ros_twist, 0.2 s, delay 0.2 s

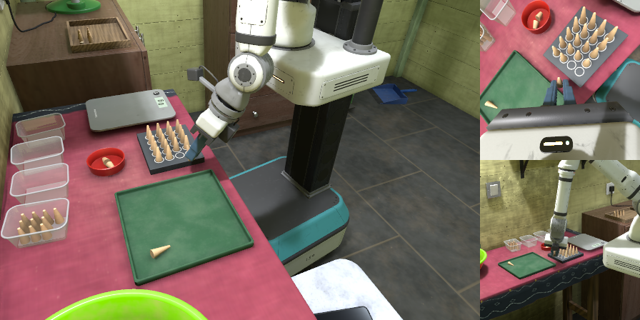R 452 187 55, 40 -30 -87, -79 -58 -17, 11. Base. Camera 715 721 506, -46 -64 -62, -83 56 4

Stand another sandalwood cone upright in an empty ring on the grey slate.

twist: {linear: {x: -0.009, y: -0.016, z: -0.011}, angular: {x: -0.34, y: -0.08, z: -0.10}}
gripper: {position: 0.009}
cmd_vel: {linear: {x: 0.000, y: 0.000}, angular: {z: 0.00}}
